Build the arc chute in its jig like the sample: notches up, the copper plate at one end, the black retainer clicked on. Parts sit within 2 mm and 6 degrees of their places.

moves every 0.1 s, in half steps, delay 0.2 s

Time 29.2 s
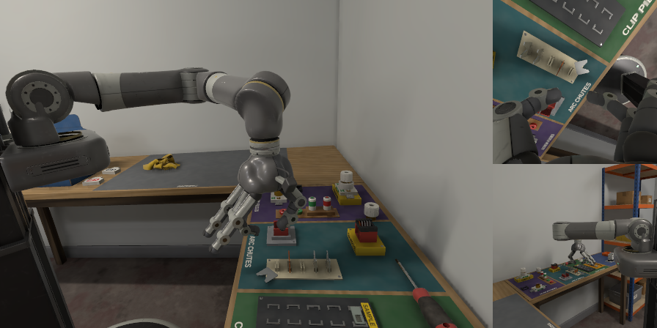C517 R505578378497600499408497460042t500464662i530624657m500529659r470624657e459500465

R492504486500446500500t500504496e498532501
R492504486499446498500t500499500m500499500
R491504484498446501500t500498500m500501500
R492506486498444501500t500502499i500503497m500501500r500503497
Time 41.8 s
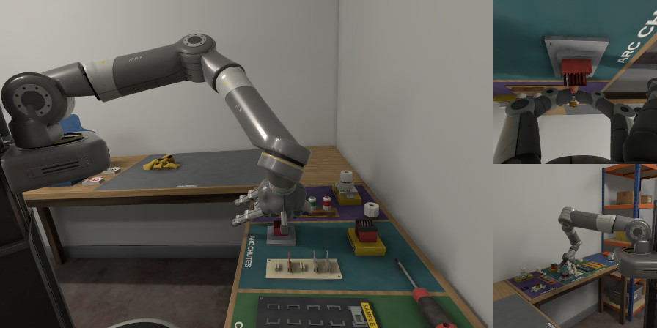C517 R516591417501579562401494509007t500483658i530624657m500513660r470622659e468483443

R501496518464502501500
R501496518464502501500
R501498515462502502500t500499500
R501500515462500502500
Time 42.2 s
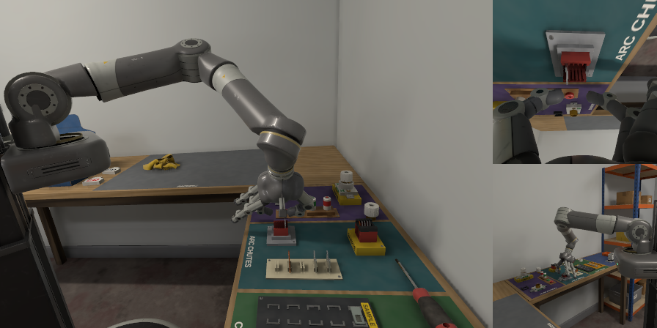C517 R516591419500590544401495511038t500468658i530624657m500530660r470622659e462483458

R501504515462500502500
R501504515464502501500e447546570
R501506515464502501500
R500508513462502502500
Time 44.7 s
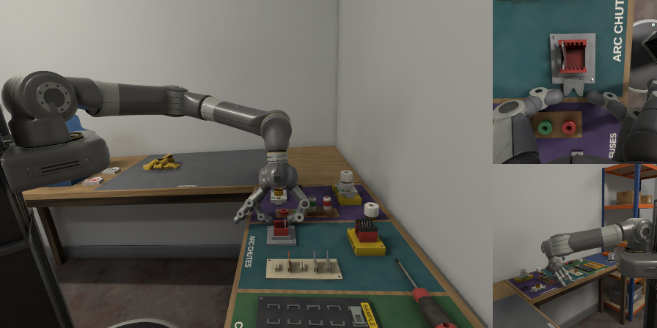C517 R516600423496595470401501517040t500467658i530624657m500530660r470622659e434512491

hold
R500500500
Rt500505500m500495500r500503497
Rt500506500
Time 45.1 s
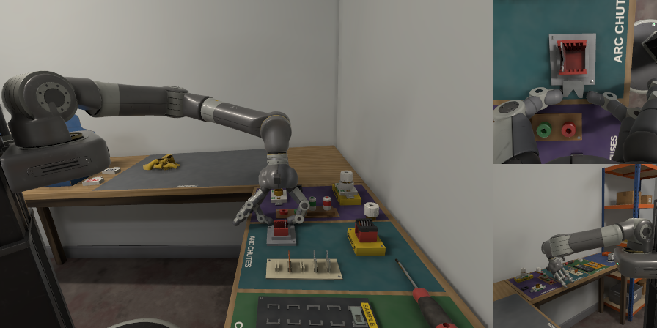C517 R516601423496595470401501517040t500467658i530624657m500530660r470622659e434512490

Rm500495500
Rt500503500m500495500r500503497
Rt500503500m500495500
Rm500495500
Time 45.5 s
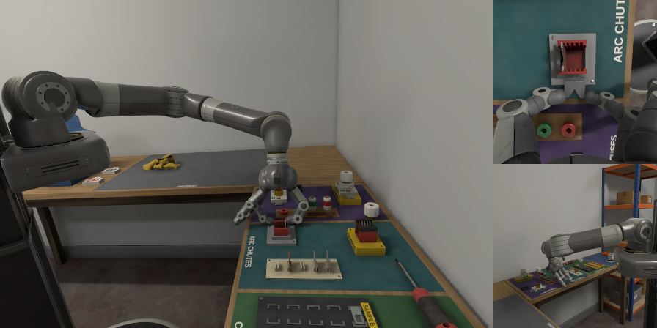C517 R516601423496595470401501517029t500472658i530624657m500525660r470622660e434512490

Rt500500499i500499501m500497498r500503497
Rt500501498i500496504m500495497r500499501
Ri500493505r500496503
R500498500t500504498i500492506m500494498r500494505
R500492500i500492506m500495498r500494505
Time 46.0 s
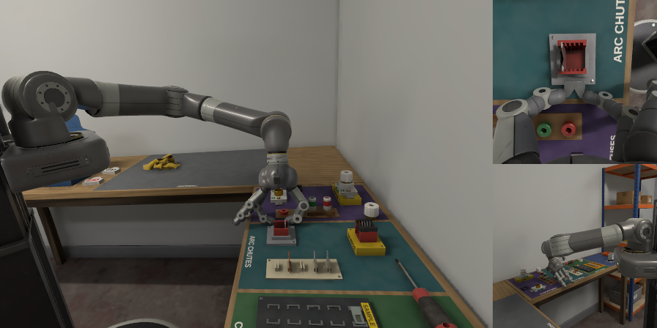C517 R516601423496595470401501517027t500472658i530623658m500523660r470620661e434512490

R501484502i500493505r500493505e497496504
R501476502i500493505r500495503e496492505
R501470502i500493505r500497502e497484504
R501466502i500493504r500495503e499480503
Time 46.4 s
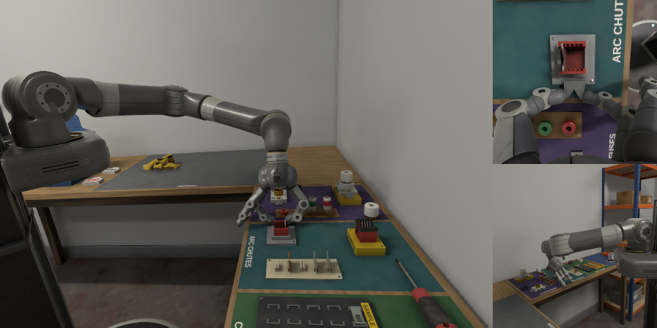C517 R516599423496595470401501517027t500472658i530613665m500523660r470614666e434512491

R498468501504508498500i500493504r500494504e499476503
R500468500507518492500i500493504e501472502
R499472498509524488500r500496502
R499478498511528487500
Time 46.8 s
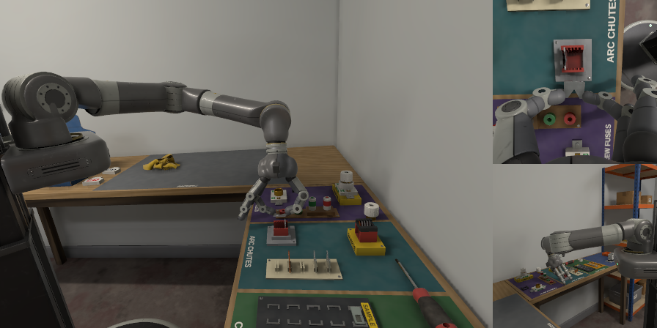C517 R516593423496596471402502519027t500472658i530605671m500523660r470608670e434507492

R500478500512532484500
R499478498512532484500r500497502
R498480496515530485500
R500480496514530483500
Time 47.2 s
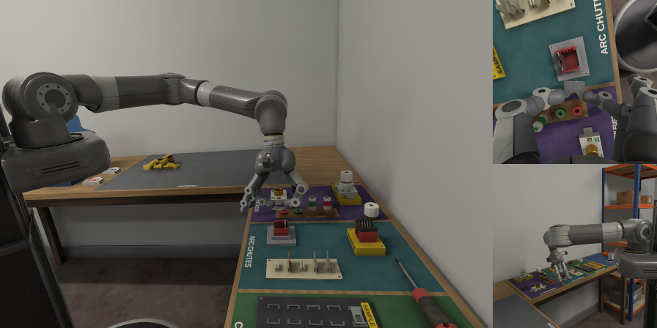C517 R516587423502598479409510540027t500472658i530600673m500523660r470604672e434500492

R501482493512532484500
R499484489512532484500e501478497
R501486486512530484500r500501499e501480497
R502490483512530484500e503484496
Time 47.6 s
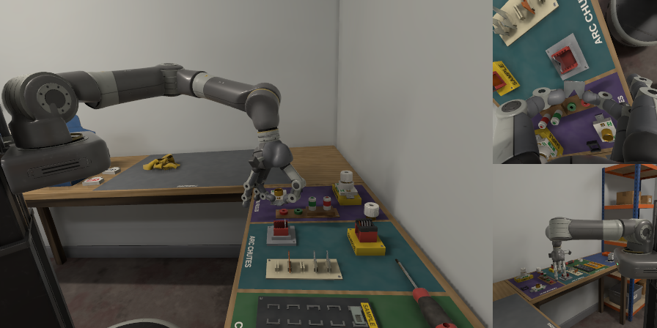C517 R516583423510599488423515562027t500472658i530600674m500523660r470601674e434493492

R503494480513532486500
R503496480512532484500r500498500
R502498478512530484500
R500500479512530484500
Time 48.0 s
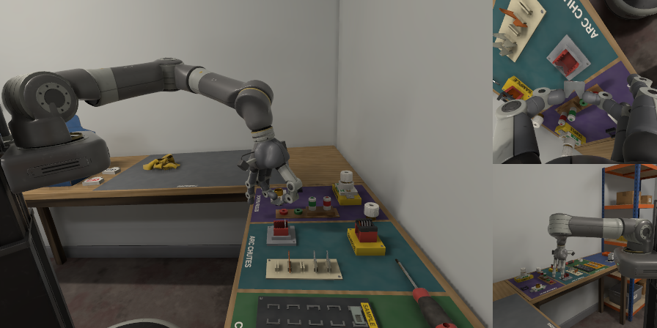C517 R516581419519598494442516580027t500472658i530600674m500523660r470602673e435489490

R503500480514532483500
R503500480512532484500e503492496
R501502481512530484500e503496496
R502504483512530484500e503492496
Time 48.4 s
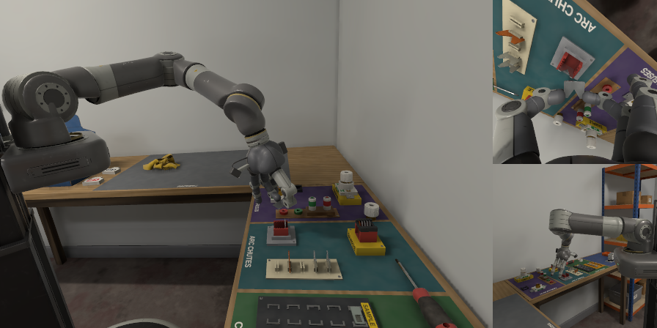C517 R517580415529596497462514591027t500472658i530600674m500523660r470599673e436485489

R504506482512532484500e503490496
R502510483512530484500e504496495
R500518487512528484500e504506498
R499522489510526485500
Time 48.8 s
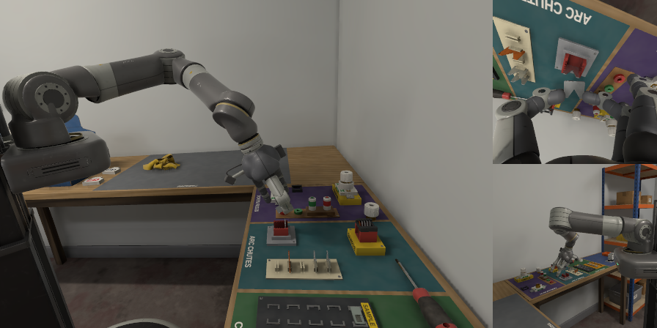C517 R518581411540592498487508599027t500472658i530600674m500523660r470599673e436483488

R499524494505516493500
R499522498501506497500
R501514502
R499508503
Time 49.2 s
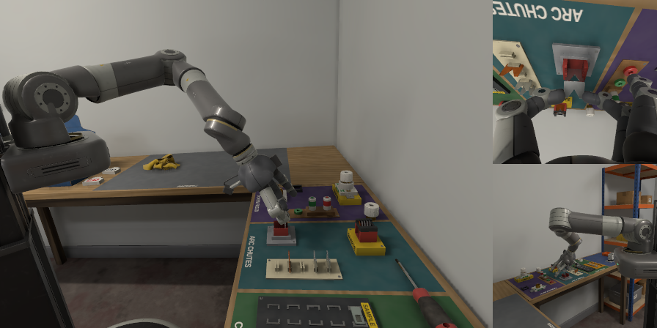C517 R518586408549587496509500600027t500472658i530600674m500523660r470599673e437484488

hold
hold
R502500499
hold
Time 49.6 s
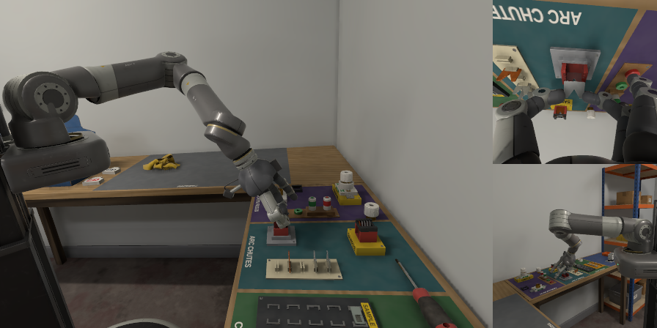C517 R518588408549587495509500600027t500472658i530600674m500523660r470599673e437486488

hold
hold
R497504499500502496500
R495510498499504489500
R496510500
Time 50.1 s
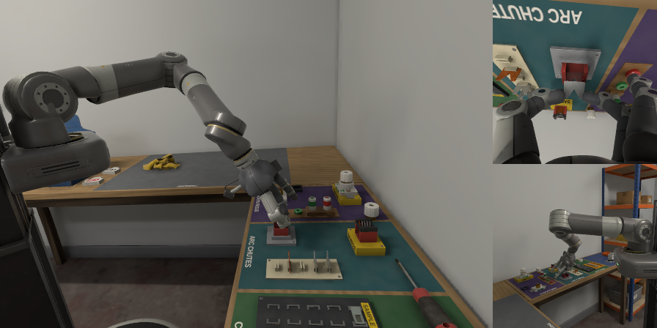C517 R519588408549587495509500600027t500472658i530600674m500523660r470599673e437486488

R498506501
R500504500
Rt500503499m500496499
Rt500501500m500499500
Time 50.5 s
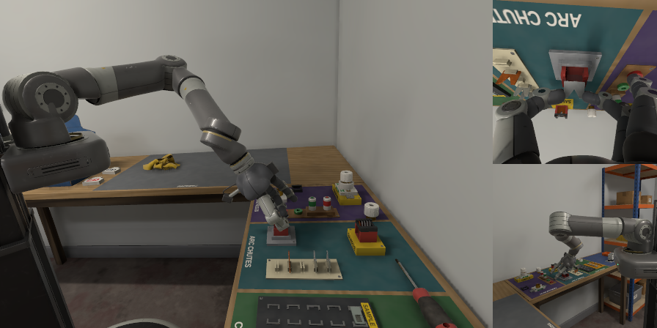C517 R518590408553585494511500599027t500472658i530600674m500523660r470599673e436488489

Rt500499500m500501500
Rt500497500m500502500
Rt500496500m500504500
Ri500506497m500506500r500506497
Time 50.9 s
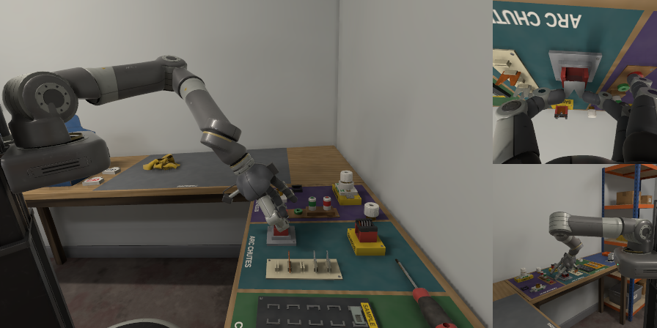C517 R518590408553585494511500599028t500472658i530600674m500523660r470599673e436489489

Ri500514492r500513493
Ri500518488r500515491
Rt500501500i500516489r500514491
Rt500501500i500511492r500512491
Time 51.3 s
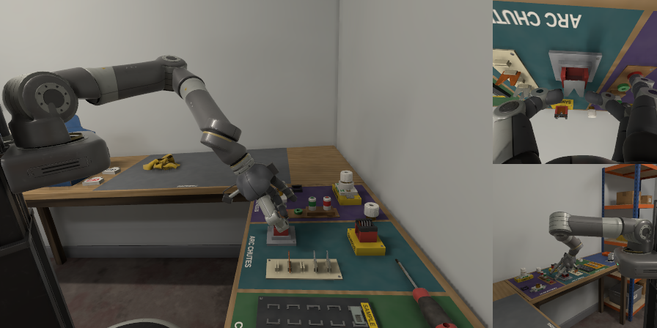C517 R518590408553585494511500599035t500469658i530603672m500527660r470603672e436489489

R500498500i500506495r500509493
R500488500r500506495
R500476500i500503497
R500464500e492480502
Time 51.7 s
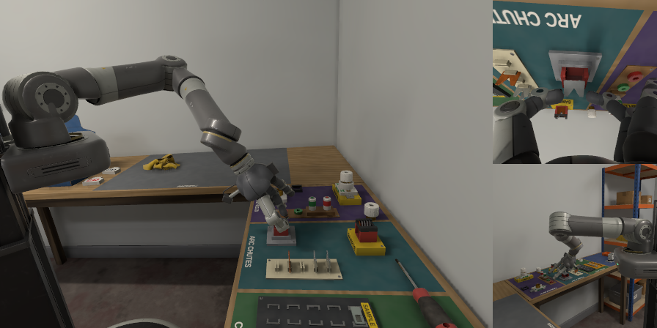C517 R518590408553585494511500599037t500469658i530623659m500529660r470621660e436488489

R499456498
R500466500
R502480499
R502490499
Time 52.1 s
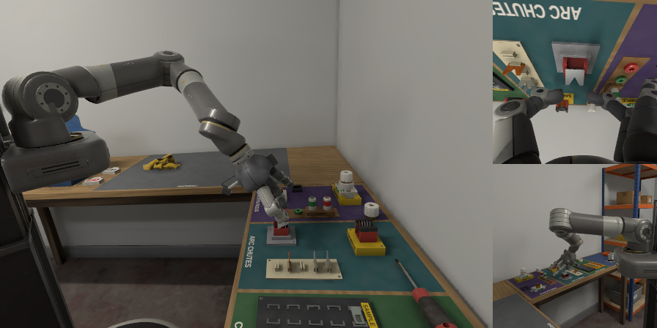C517 R518582408553585494511500599037t500469658i530622660m500529660r470624657e434484490

R500494500
hold
hold
hold
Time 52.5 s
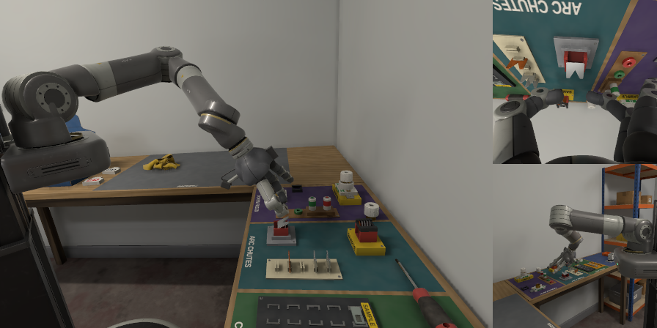C517 R518579408553585494511500599037t500469658i530622659m500529660r470624657e434481490

Rt500497503m500502502
Rt500486512m500515512
Rt500465520m500537519
Rt500448515m500546515
Rt500454507m500539506
Rt500472499m500527499
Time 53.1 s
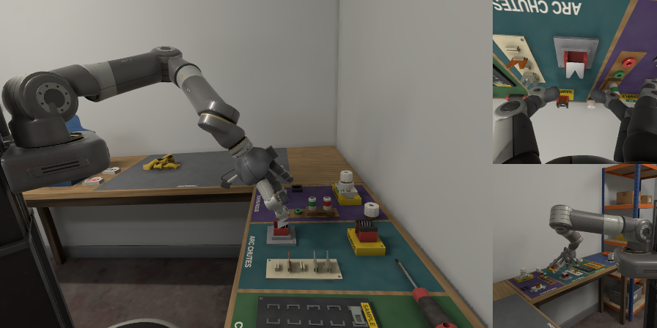C517 R518579408553585494511500599068t500455670i530622659m500546673r470624657e434481490

Rt500487497
hold
hold
R501500502500500504500t500507499i500503497m500491500
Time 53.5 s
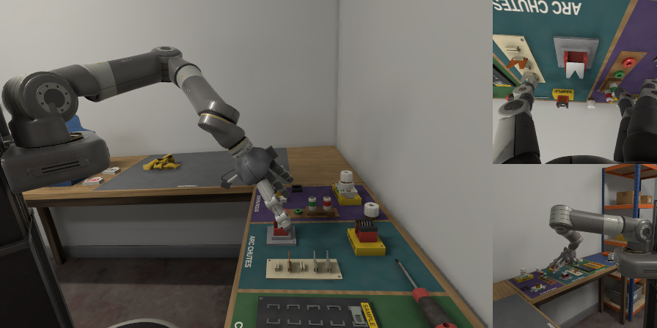C517 R518579408553585494511500599152t500410677i530622659m500590678r470624657e434481490

R503500501501500511500t500511500m500487500
R504502500503500519500t500511499
R506502499504500523500t500509499i500503497m500490499
R506500499503500526500t500508499m500489499
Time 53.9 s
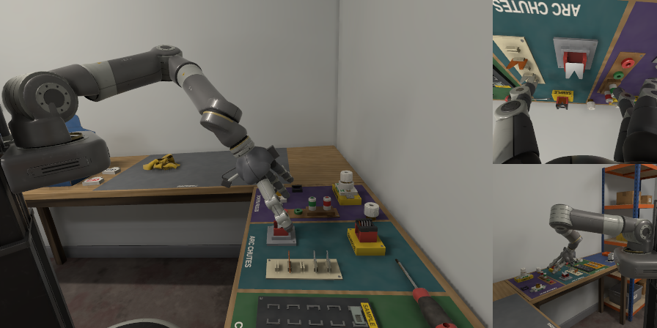C517 R518579408550587494511500599144t500415677i530622660m500582679r470624657e435480489

R506502499503500526500t500507500m500489500e527492474
R506502499505500527500t500506500m500488500
R506502499505500527500t500507500m500487500
R505502497503500526500t500507500m500488500
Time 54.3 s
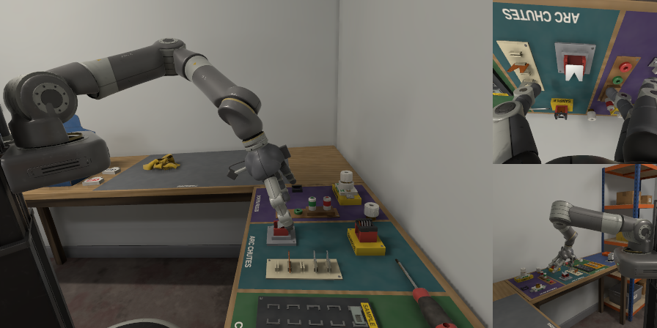C517 R519580408533594496511500599120t500425676i530621660m500569678r470624657e440476483

R504504500503500526500t500508500m500488500
R504504500504500528500t500509500m500488500
R506504499505500527500t500509500m500488500
R504504500504498525500t500510500m500488500
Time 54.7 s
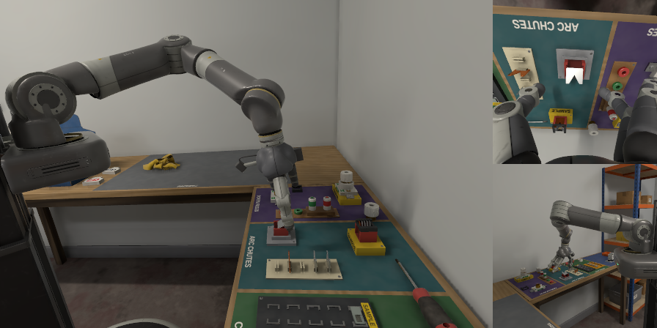C517 R519581408516599499511500599101t500432676i530621660m500556678r470624657e447476476

R504504500504498525500t500510500m500488500
R504504500504500525500t500510500m500495500
R506506499503500526500t500509500m500495500
R504506500504500528500t500511500
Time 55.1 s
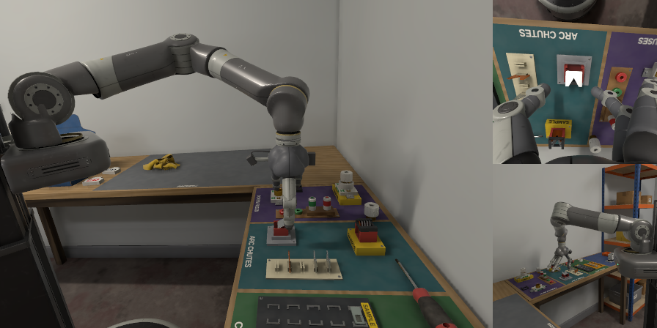C517 R520582408494600502510499599073t500443676i530621660m500539678r470624657e455477467

R503506501505500527500t500512500
R504506498504500525500t500512500
R504506498504500525500t500502499i500503497m500495499r500499501
R504506500504500525500t500503500i500504496m500499500r500501499
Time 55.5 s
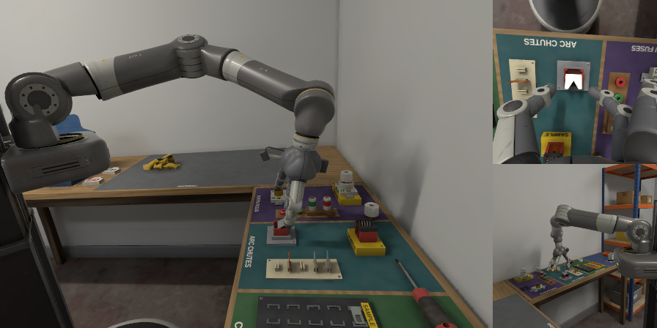C517 R521583408473596505511498599057t500455676i530621660m500535678r470624657e462480456

R504506498504500523500t500503499i500504497m500497499r500499500
R502506499503502514500t500507499i500501499m500494499r500495504
R500508500501502506500t500503500i500504496m500502500r500501499
R498508501501500502500m500504501
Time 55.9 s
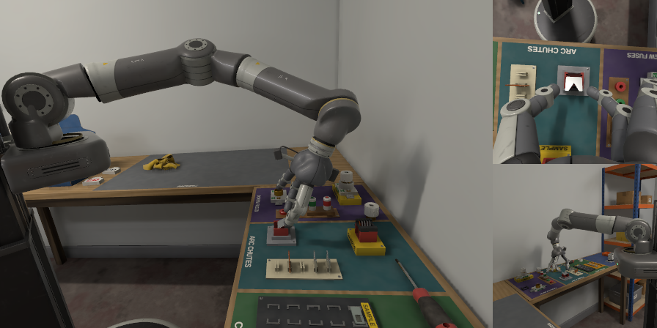C517 R521584408456590507511498599049t500461676i530621660m500532678r470624658e469486443

R500506500
R500506500i500501499
R500508500
R498508501
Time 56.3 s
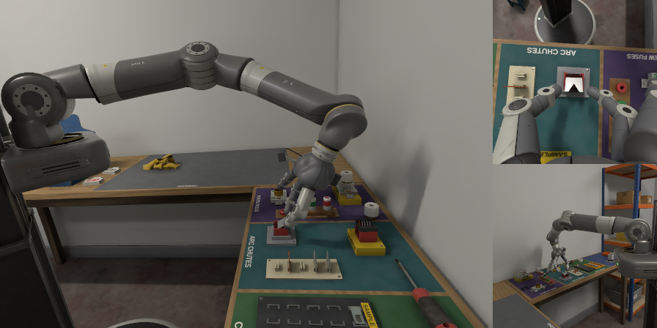C517 R521586408453588508511497599047t500464676i530625657m500534678r470624657e470488441

R500506500
R500504500
R500504500
hold
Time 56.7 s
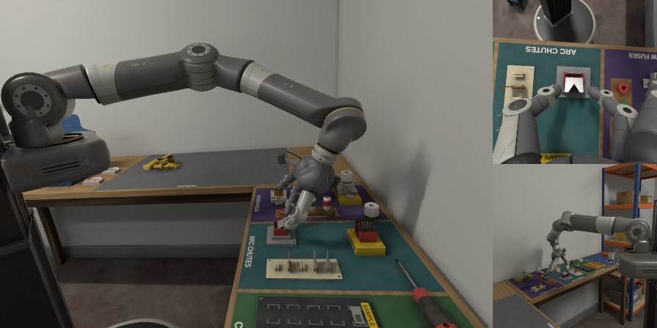C517 R521587408453588508511497599048t500463676i530625657m500534678r470624657e470489441

R498502501
hold
R500500500
hold
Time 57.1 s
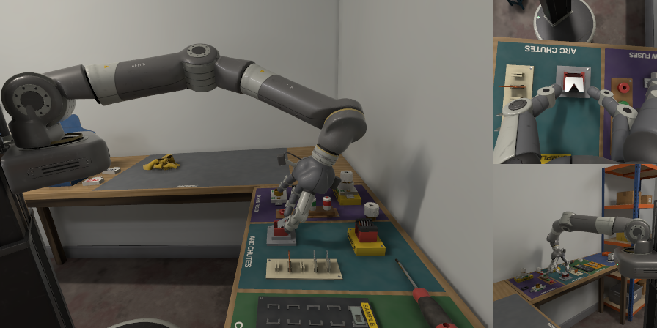C517 R521588408454588508511497599048t500463676i530625657m500534678r470624657e470489441

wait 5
R497500499t500504500m500496500
Rt500505500m500495500
R500498500t500505500m500495500
Rt500505500m500495500
Rt500505500m500495500
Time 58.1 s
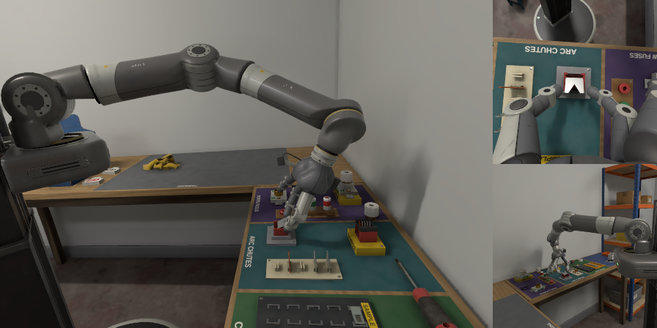C517 R521588408454588508511497599044t500465676i530625657m500533678r470624657e470489441

Rt500505500m500495500
Rt500501500m500499500
Rt500502499i500498502m500495498r500499501
Rt500505498i500494505m500490497r500495505
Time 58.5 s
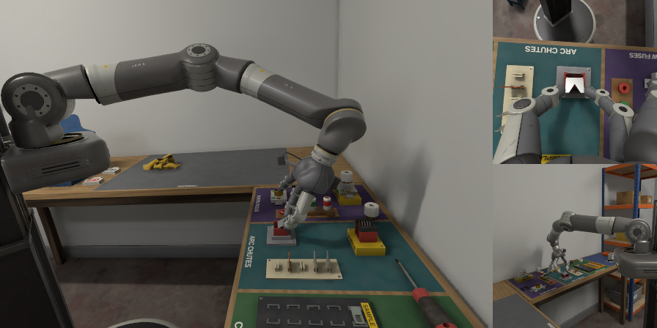C517 R521588408454588508511497599033t500471676i530625657m500527678r470624657e470489441

Rt500508497i500493506m500488496r500493506
Ri500492506r500493506
Rt500508498i500492506r500492506
R500496500i500492506r500492506
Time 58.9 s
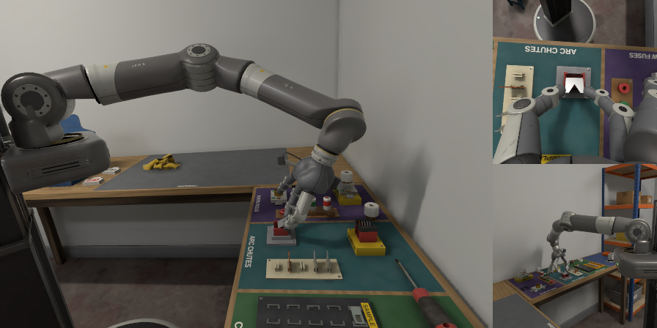C517 R521588408454588508511497599031t500471675i530619662m500526678r470619662e470489441

R498492501i500492505m500488497r500492506
R498490501499500498500i500492505r500492505
R498488501499500489500i500492505r500492505
R496486500498500480500i500492505r500494504
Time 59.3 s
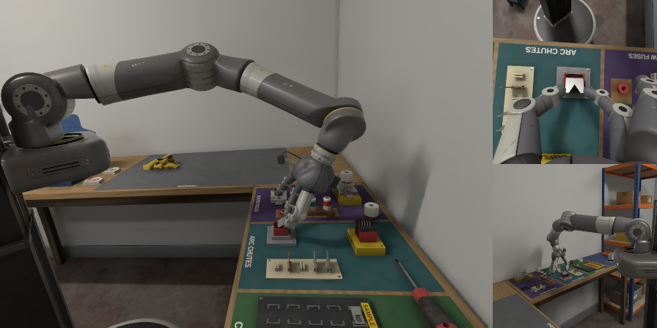C517 R520587408454588508511497599031t500471675i530609669m500526678r470610668e470488441

R494486501498500471500i500492504r500494503e468468567
R494486501497500465500i500493503r500496502e459470579
R494488501496500463500e454470578
R491490500494500464500i500496502r500497501
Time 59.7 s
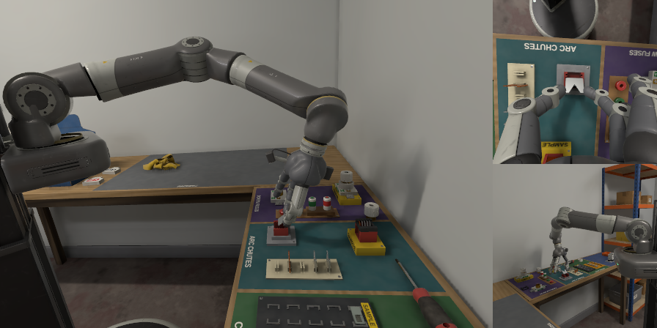C517 R520585408466594507511497599031t500471675i530601674m500526678r470603673e465483451

R491490500494500464500
R491490500496500463500r500497501
R491490500496500463500r500496502
R491492500496498463500
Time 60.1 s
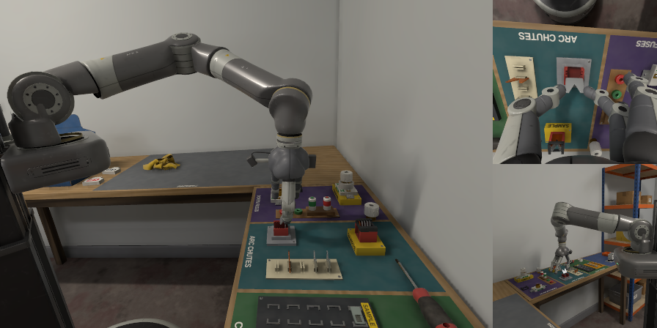C517 R519582408497600504510497599031t500471675i530595676m500526678r470598675e455477466

R490494503496498463500
R488494502496500463500e456496545
R485496501494500464500
R486500503494500464500
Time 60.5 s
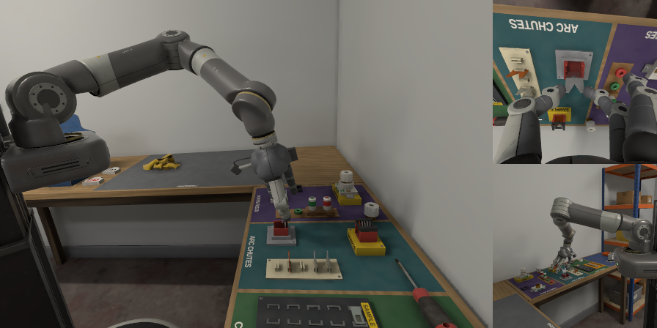C517 R518581408521598502509496600031t500471675i530594677m500526678r470595677e445472476

R488504502497500465500
R488508500498500467500
R493508499497500479500
R498506501
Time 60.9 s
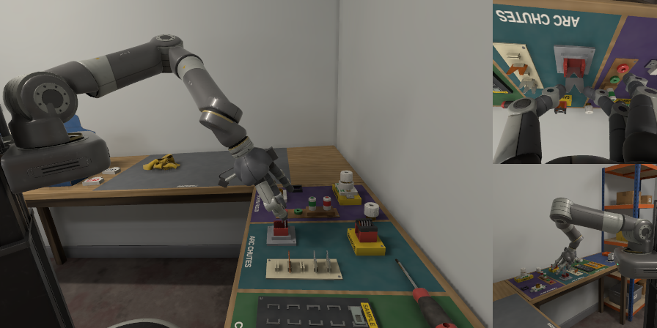C517 R515580408549587498508497600031t500471675i530594677m500526678r470594677e437474484

R500504500499500498500
R500504500
hold
hold
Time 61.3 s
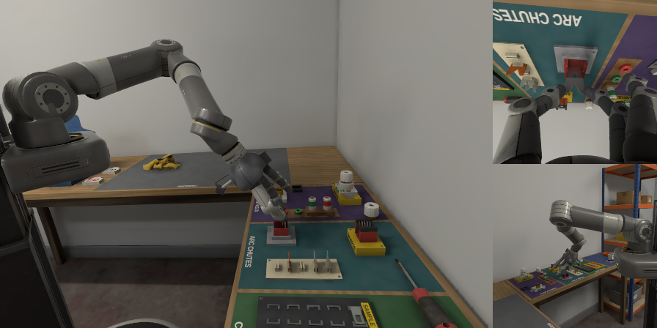C517 R515582408555583497508498600031t500471675i530594677m500526678r470594677e436477487

hold
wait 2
R502506499501500497500
R502510499503500496500
R500510500
